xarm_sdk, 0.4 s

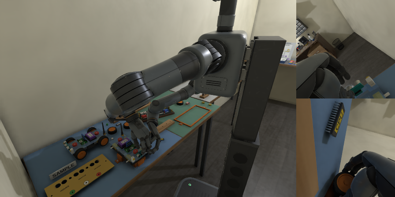R 316 247 36, 24 87 -43, -96 26 -1, 52, tips 14 12 123, 27 80 125, 6 81 124, -14 42 56. L 299 319 101, -4 1 -100, 96 -26 -4, 24, tips 17 -26 124, 25 -67 124, 6 -67 124, -13 -40 66. Base. Camera -37 802 632, 46 -78 -42, -87 -49 -4
right.set_servo_cartesian([316.4, 246.8, 36.2, -178.1, 64.3, -103.6])
right.set_gripper_position(459)
right.move_thumb(14.1, 12.1, 123.4)
right.move_index(26.5, 79.6, 124.6)
right.move_middle(5.6, 81.2, 124.2)
right.move_ring(-13.5, 42.5, 56.5)
left.set_servo_cartesian([299.1, 318.5, 100.9, -177.6, 0.3, 75.0])
left.set_gripper_position(212)
left.move_thumb(16.7, -26.4, 123.5)
left.move_index(25.4, -67.1, 124.1)
left.move_middle(5.6, -66.6, 124.3)
left.move_ring(-13.1, -40.0, 66.3)
base.move(0.0, 0.0, 0.0)

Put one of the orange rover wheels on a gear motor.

right.set_servo_cartesian([319.6, 245.6, 33.6, -177.0, 64.2, -102.1])
right.set_gripper_position(320)
right.move_thumb(18.5, 41.0, 117.9)
right.move_index(25.5, 64.6, 122.6)
right.move_middle(5.6, 66.2, 121.2)
right.move_ring(-13.5, 42.5, 56.4)
left.set_servo_cartesian([299.4, 318.4, 100.8, -177.5, 0.3, 75.0])
left.move_thumb(16.8, -26.3, 122.8)
left.move_index(25.1, -67.2, 124.1)
left.move_middle(5.6, -66.7, 124.8)
left.move_ring(-13.3, -39.9, 66.4)
